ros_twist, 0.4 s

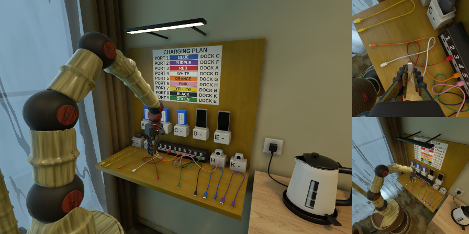R 585 63 98, 8 16 -98, 91 -40 1, 15. Base. Camera -181 -457 552, 87 42 -26, 43 -90 0

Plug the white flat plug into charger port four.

twist: {linear: {x: 0.052, y: -0.063, z: 0.015}, angular: {x: 0.02, y: -0.01, z: -1.18}}
gripper: {position: 0.000}
cmd_vel: {linear: {x: 0.000, y: 0.000}, angular: {z: 0.000}}
